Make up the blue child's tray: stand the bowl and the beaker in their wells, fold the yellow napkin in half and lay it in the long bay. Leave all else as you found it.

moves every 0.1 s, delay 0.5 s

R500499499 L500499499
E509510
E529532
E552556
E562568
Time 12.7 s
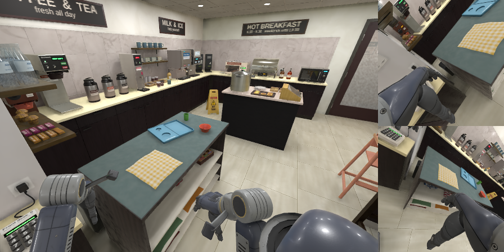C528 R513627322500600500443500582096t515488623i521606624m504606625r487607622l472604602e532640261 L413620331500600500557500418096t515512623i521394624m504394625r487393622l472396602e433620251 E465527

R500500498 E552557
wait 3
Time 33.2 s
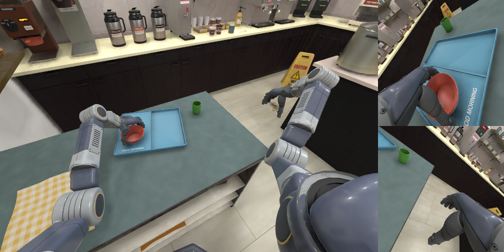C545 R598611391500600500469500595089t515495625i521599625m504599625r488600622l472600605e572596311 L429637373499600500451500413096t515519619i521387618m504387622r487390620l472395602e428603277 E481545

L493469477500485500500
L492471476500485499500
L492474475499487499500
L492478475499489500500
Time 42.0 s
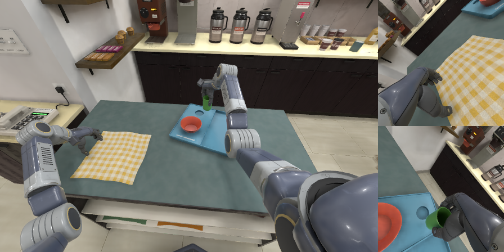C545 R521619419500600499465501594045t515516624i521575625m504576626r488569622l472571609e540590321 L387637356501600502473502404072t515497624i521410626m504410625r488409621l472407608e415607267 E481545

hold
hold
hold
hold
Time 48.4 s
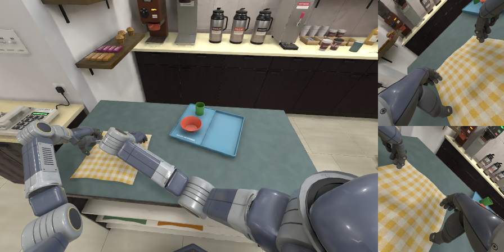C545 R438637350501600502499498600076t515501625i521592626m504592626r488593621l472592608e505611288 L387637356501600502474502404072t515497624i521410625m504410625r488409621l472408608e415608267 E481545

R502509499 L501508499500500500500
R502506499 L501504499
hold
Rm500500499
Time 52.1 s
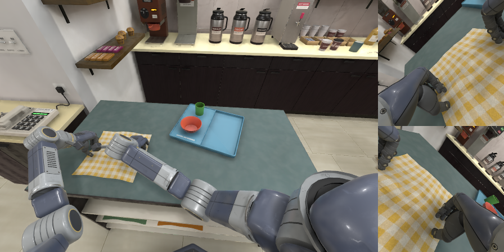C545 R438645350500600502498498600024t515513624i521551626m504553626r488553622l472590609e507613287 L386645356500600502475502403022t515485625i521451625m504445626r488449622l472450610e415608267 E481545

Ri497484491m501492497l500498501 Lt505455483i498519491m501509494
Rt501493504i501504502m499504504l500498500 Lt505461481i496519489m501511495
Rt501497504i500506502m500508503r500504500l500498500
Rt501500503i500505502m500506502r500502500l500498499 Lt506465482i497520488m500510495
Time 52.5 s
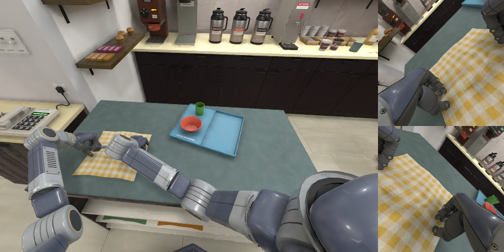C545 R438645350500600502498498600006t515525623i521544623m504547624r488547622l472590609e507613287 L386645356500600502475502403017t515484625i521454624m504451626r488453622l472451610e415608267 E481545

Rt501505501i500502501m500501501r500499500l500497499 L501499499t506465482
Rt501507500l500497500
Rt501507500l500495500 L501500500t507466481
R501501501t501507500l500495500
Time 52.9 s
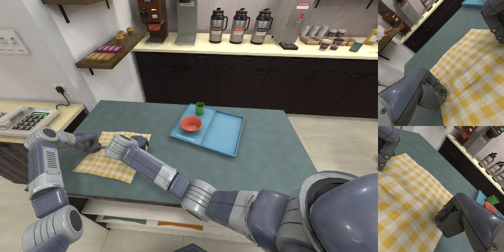C545 R438645350500600502498498600000t514536621i521544623m504542623r488547622l472587610e507613286 L386645356500600502474502403000t514465622i521455624m506455623r488453622l472451610e415609266 E481545

Rt501508499l500496500 L501500501
Rt501510499l500495500
Rt501511498m500499499l500494500
Rt503523491i499490496m501495497l500487500
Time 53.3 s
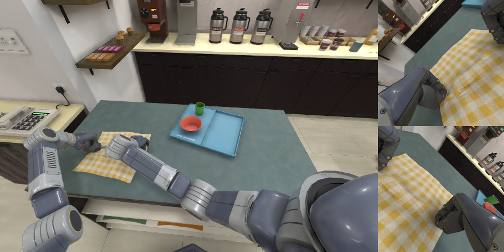C545 R438645350500600502498498600000t514535625i521548625m504547626r488547622l472583609e507613287 L386645356500600502475502403000t513462622i521455624m503454625r488453622l472451610e415609267 E481545

Rt505540481i497480490m501490494l500481500
Rt507546473i496475486m502488492l501478500
hold
hold
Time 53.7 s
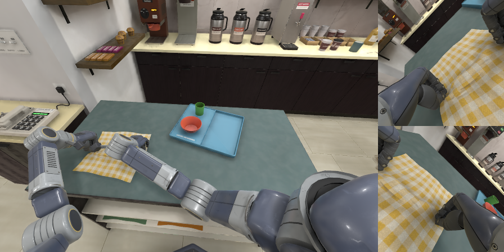C545 R438644351500600502498498600000t514538626i521549625m504547626r488547622l472577609e507613287 L386645357500600502475502403000t513462622i521455624m503454625r488453622l472451610e415608267 E481545

Rt507539476
Ri496476487m503489494
hold
Rm503489494
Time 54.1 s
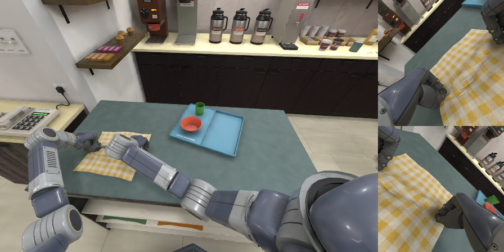C545 R438645351500600502498498600000t515545625i522549625m506547625r488547622l471557610e507613287 L386645357500600502475502403000t513462622i521455624m503454625r488453622l472451610e415608267 E481545

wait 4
R501499500 L501499499
R501492499 L501493499
R501484499 L501485499
R501478499 L501477499
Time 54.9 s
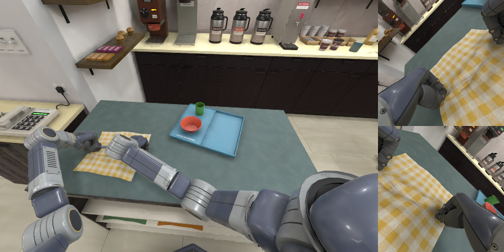C545 R438645351500600502498498600000t513550623i522549625m503547625r488546622l473549609e507613287 L386645357500600502475502403000t513462622i521455624m503454625r488453622l472451610e415608267 E481545

R501475499 L501475499
R501478499 L502478499
R501483500 L502483500
R502491500t501493501i500502500m501504500r500504500l500504500 L501490500
Rt501492501i500502501
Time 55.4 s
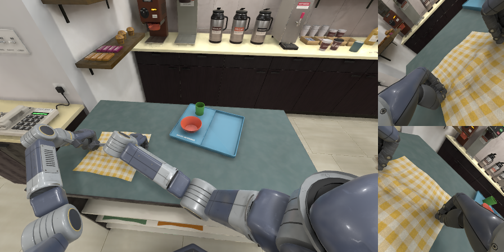C545 R438641350500600502498498600000t513550623i522549625m503547625r488546622l473549609e506613287 L386640356500600502474502403000t513461622i521455624m503454625r488453622l472451610e415608267 E481545

Ri500501500
R501499499t500501499i500496499m500501501
Rt500499499i500497499m499502501
hold
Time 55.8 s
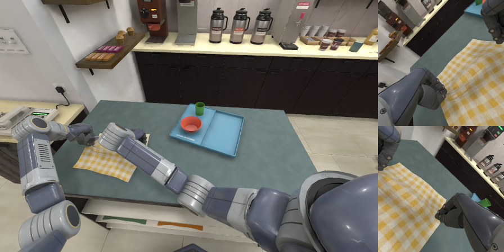C545 R438632350500600502498498600000t513550623i522549625m503547625r488547622l473549609e504610288 L386632356500600502475502403000t513461622i521455624m503454625r488453622l472451610e414606268 E481545

Rt500496500i500499500m499503501
Rt500499500
hold
R501500500t500498500i501501500m499504502r499502500l499501500 L502501499
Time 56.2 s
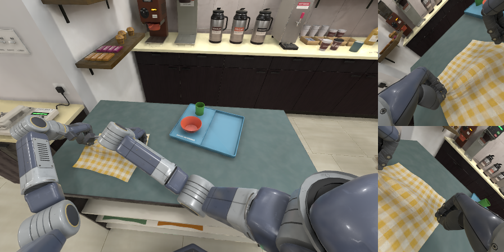C545 R438632350500600502498498600000t514547622i523552626m504548625r488550622l473553609e504610288 L386632356500600502475502403000t513461622i521455624m503454625r488453622l472451610e414605269 E481545

R501503500t499485502i502511502m498514503r499513502l497511502 L502508499
R501506499t499467502i503530503m499531503r499525502l497527502 L501514499
R502508499t500461501i501539502m499533501r500533500l500533499 L501517499
R502508499t501471500i498531499m501522499r501523499l503525497 L501517499
R502507499i498518497m502514497l503513497 L502515499
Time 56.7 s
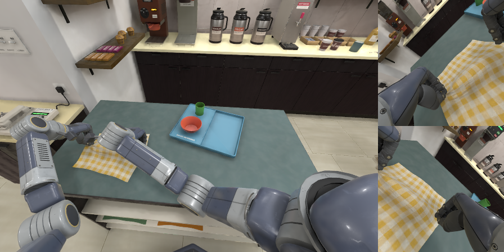C545 R438632350500600502498498600000t514546622i523551626m503549625r488550622l473553609e504610288 L386632356500600502475502403000t513461622i521455624m503454625r488453622l472451610e414605269 E481545

R501505499t501496499i498508497m502507498r500507499l502505498 L502512499
Rt501499500i499505497r500505499 L501507499
R501500499t501500500i499502498
Rl499503499
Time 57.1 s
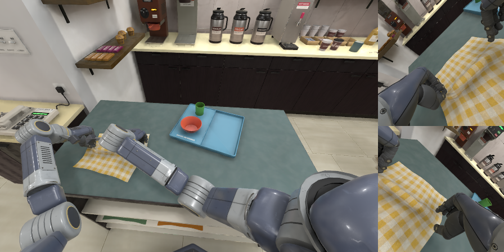C545 R438634350500600502498498600044t513516625i525573629m501578628r487575624l469578612e505611288 L386637356500600502475502403000t513461622i521455624m503454625r488453622l472451610e415607268 E481545

Rt501501501m501499500
Ri499499500
hold
Rt500501500
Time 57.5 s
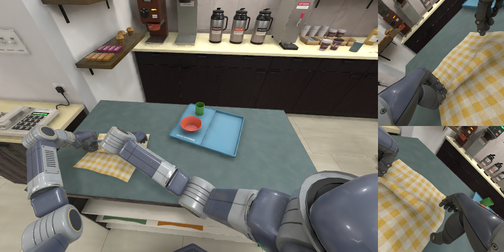C545 R438637350500600502498498600073t514502624i522590626m503591626r487590622l473589609e505612288 L386643356500600502475502403000t513461622i521455624m503454625r488453622l472451610e415608267 E481545

hold
hold
hold
hold
hold
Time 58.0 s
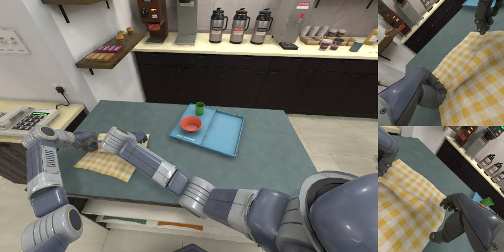C545 R438637350500600502498498600071t515504625i521590626m504590626r487591622l473591609e505612288 L386643356500600502475502403000t513461622i521455624m503454625r488453622l472451610e415608267 E481545

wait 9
R498507501500503500500
R495513502500506500500
R496515501500505500500
R498513500500503500500
R500511500 L502499499
R501507500
R501504499
hold
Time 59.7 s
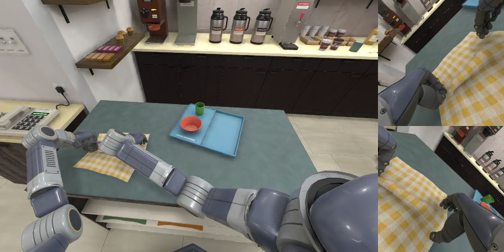C545 R436641351500600502504498600071t515504625i521590626m504590626r487591622l473591609e504611288 L386643356500600502475502403000t513461622i521455624m503454625r488453622l472451610e415608267 E481545

hold
hold
R502501499t500504500i500496500m500495500r500495500l500495500
R502500499l500495500
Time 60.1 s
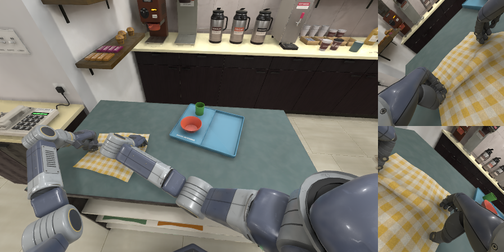C545 R436645351500600502505498600072t515503625i521590626m504590626r487591622l473591609e503610287 L386643356500600502475502403000t513461622i521455624m503454625r488453622l472451610e415608267 E481545

Rt500505500i500496500m500495500r500495500l500497500
Ri500496500m500495500r500495500l499502499
Rt500505500i500496500m500495500r500495500l499503498
Rt500505500i500496500m500495500r500495500l499505498
Rt500505500i500495500m500494500r500495500l499508498
Rt500506500i500495500m500494500r500495500
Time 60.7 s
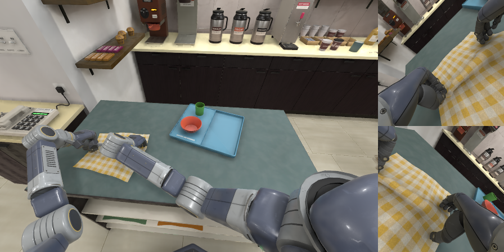C545 R436645351500600501505499600067t515504624i521587626m504587626r487587622l473584611e503610287 L386643356500600502475502403000t513461622i521455624m503454625r488453622l472451610e415608267 E481545

Ri500495500m500494500r500495500
Rt500506500i500495500m500494500r500495500
Rt500506500i500495500m500494499r500495500
Rt500506500i500494500m500494499r500495500
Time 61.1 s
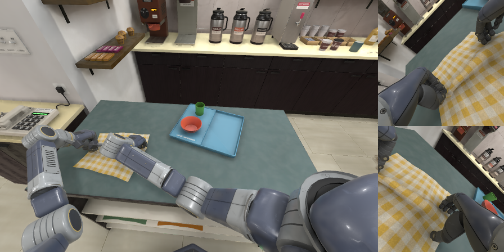C545 R436645351500600502505498600060t515506624i521582626m504581626r488581622l473583611e503610287 L386643356500600502475502403000t513461622i521455624m503454625r488453622l472451610e415608267 E481545

Rt500506500i500494500m500494500r500495500
Ri500494500m500495500r500495500
Rt500506500i500494500m500495500r500495500
Rt500506500i500494500m500495500r500495500
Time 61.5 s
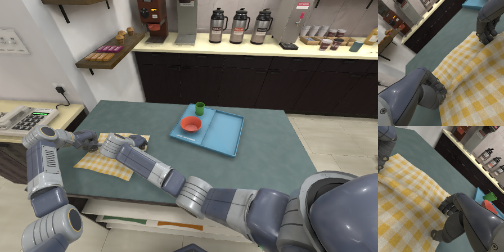C545 R436645351500600502505498600051t515509624i521576626m504574626r488575622l472590609e503610287 L386643356500600502475502403000t513461622i521455624m503454625r488453622l472451610e415608267 E481545

Rt501507500i500494500m500495500r500495500
Ri500494500m500495500r500495500
Rt501507500i500494500m500495500r500495500
Rt500507500i500494500m500495500r500495500
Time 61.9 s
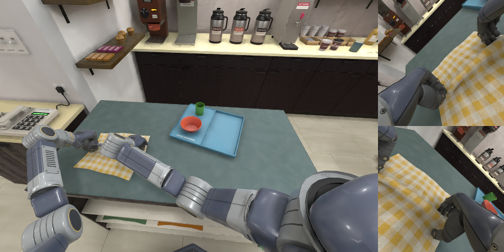C545 R436645351500600502505498600042t515511624i521569626m504567625r488568622l472590609e503610287 L386643356500600502475502403000t513461622i521455624m503454625r488453622l472451610e415608267 E481545

Rt500508500i500493500m500495500r500494500
Rt500508500i500493500m500495500r500494500
Rt500509500i500492499m500495500r500494500
Rt501509500i500493498m500495500r500494500
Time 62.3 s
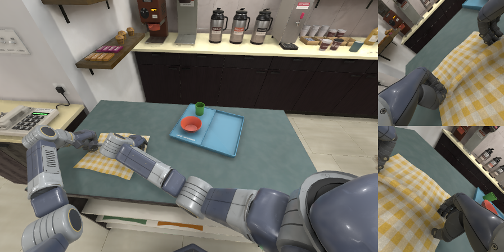C545 R436645351500600502505498600033t515513625i521561626m504561625r488562622l472590609e503610287 L386643356500600502475502403000t513461622i521455624m503454625r488453622l472451610e415608267 E481545

Rt501504499m500494499r500494500
Rt501507499m500499499
Rt502523495i499493497m500496498
Rt504538488i498486493m500493496l500499500
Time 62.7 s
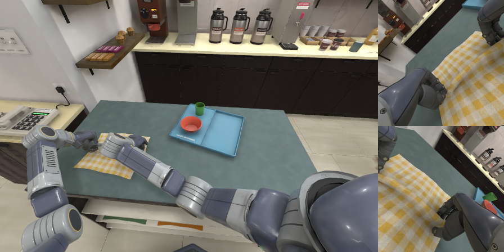C545 R436645351500600502505498600023t514516625i521554626m504555626r488555622l472590609e503610288 L386643356500600502475502403000t513461622i521455624m503454625r488453622l472451610e415608267 E481545

Rt505543480i498482489m501489494l500498501
Rt505539481m501490495l500498501
Rt505539481l500498501
Rm502491496l501499500
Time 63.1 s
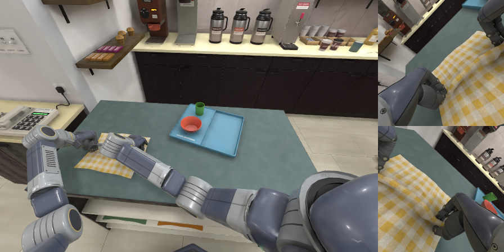C545 R436645351500600502505498600012t515519625i520545624m504549625r488548622l472590609e503610288 L386643356500600502475502403000t513461622i521455624m503454625r488453622l472451610e415608267 E481545

Rt505539480
Ri497479488
Rl500499500
hold
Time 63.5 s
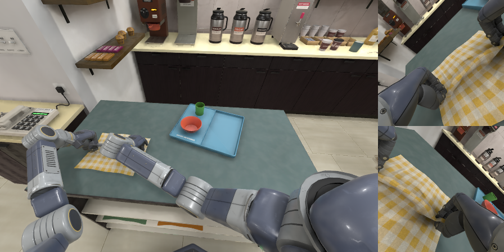C545 R436645351500600502505498600000t516532623i521544623m504544623r488547622l472589609e503610287 L386643356500600502475502403000t513461622i521455624m503454625r488453622l472451610e415608267 E481545

Rt504539480
Rl500499500
Lt506469484i498518490m502508494r500498500l500498500
L501499500t504484494i500500499m501496499r499489501l498492501
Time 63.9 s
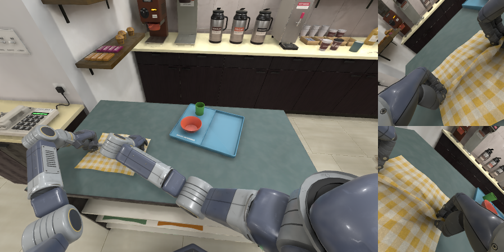C545 R436645351500600502505498600000t516534624i521546624m504543624r488547622l473586610e503610287 L386643356500600502475502403000t513461622i521455624m503454625r488453622l472451610e415608267 E481545

L501499501t502507501i501482502m500485500r499476502l498480501
Lt501519503i502475501m500477500r499475501l500480500
Rl500499500 L502498500t500524504i501478501m500480500r501485499l502484499
L502498500t500514502i499488500r501495498l502492499
Lt500504500l501496499
L501499500m500499501
L501500500
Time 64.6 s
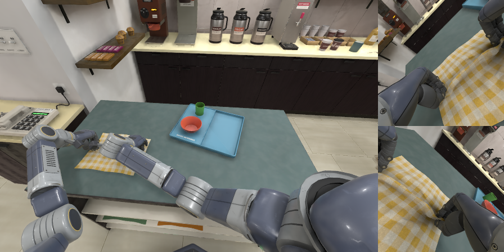C545 R436645351500600502505498600000t516534624i521547624m504543624r488547622l473585610e503610287 L386643357500600502475502403002t515461621i522445625m504444624r487436624l470438611e415608267 E481545

L502501500
L502503500
L501504499
L501503499
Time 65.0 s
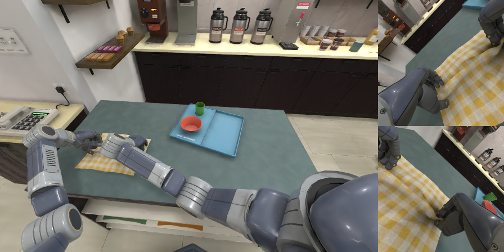C545 R436645351500600502505498600000t516534624i521547624m504543624r488547622l473584610e503610287 L386643357500600502475502403037t515479624i521428625m504427625r488427622l472426609e415608267 E481545

L501503499
L501503499
hold
Lt500499500
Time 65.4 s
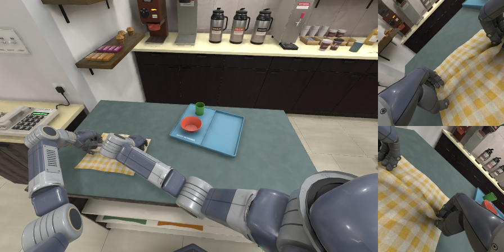C545 R436645351500600502505498600000t516534624i521547624m504543624r488547622l473584610e503610287 L386644357500600502474502403037t515479624i521427625m504427626r488427622l472426609e415608267 E481545

hold
hold
L502501499t500495500i500505500m500506500r500505500l500505500
L502500499
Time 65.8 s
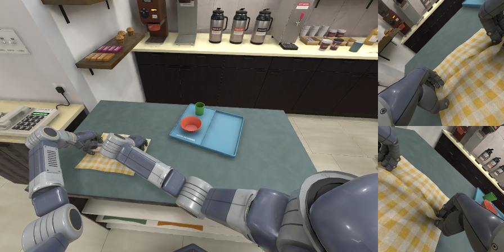C545 R436645351500600502505498600000t516534624i521547624m504544624r488547622l473584610e503610288 L386645357500600502475502403037t515479624i521427625m504427626r488427622l472426609e415608267 E481545

Li500506500m500506500r500505500l500505500
Lt500495500i500506500m500506500r500505500l500505500
Lt500495500i500506500m500506500r500505500l500505500
Lt500494500i500506500m500506500r500505500l500505500
Lt500493500i500506500m500506500r500505500l500505500
Lt500492500i500506500m500506500r500505500l500505500
